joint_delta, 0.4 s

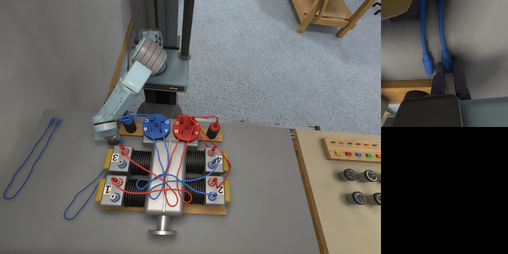R joints -14 55 -41 105 42 48 -81, 553 -123 14, 0 0 -100, 18 -98 1, 13. Torso joints 575. Base. Camera 900 171 883, -47 7 -88, -3 99 10

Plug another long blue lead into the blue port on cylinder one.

R542516466467492547552487 T501 B500500500
